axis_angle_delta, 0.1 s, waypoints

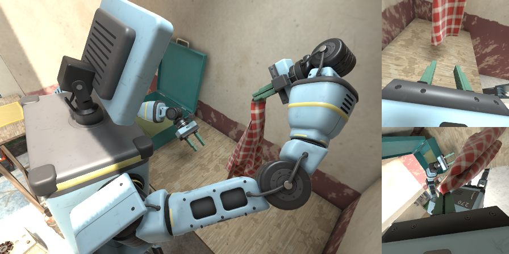R 466 -170 586, -24 63 -74, -12 -77 -63, 2. L 421 42 194, 15 -87 -47, -98 -17 0, 43. Base. Camera -10 -488 924, 43 61 -66, 83 -56 2

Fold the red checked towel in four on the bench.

right position: 0.6 0.8 0.0; rotation: -0.01 0.00 -1.00 6.1; gripper: 0.0
left position: -0.7 -1.9 0.0; rotation: 0.07 0.06 1.00 7.6; gripper: 4.6
base: 0.0 0.0 0.0
